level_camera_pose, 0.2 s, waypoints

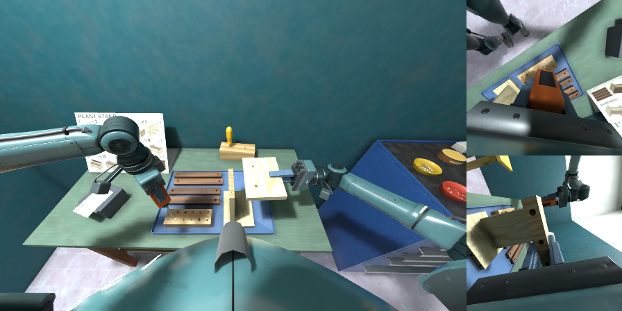R 130 416 314, -100 1 -3, -1 -100 0, 18. L -223 399 246, 0 100 0, -71 0 71, 42. Base. Head 0 45. Camera 644, 0 71 71, 100 0 0
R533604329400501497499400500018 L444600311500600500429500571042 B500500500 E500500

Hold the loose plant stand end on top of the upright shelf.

R533604329400501497499400499000 L444599311500600500429500571032
